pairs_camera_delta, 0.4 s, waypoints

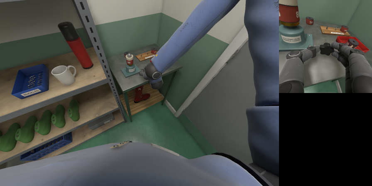R 61 -198 770, -14 -53 84, 96 -29 -2, 34, tips 0 -27 176, 15 27 177, -15 31 178. Base. Camera 1395, 0 -58 -82

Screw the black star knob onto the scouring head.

position x=-9 y=-24 z=-33 rotation rx=-13.8 ry=-1.5 rz=+2.9 grip=-15 thumb thumb_x=+0 thumb_y=+25 thumb_z=-10 index index_x=+0 index_y=-19 index_z=-6 middle middle_x=+0 middle_y=-22 middle_z=-7 | base forward=+0 left=+0 turn_left=+0.0
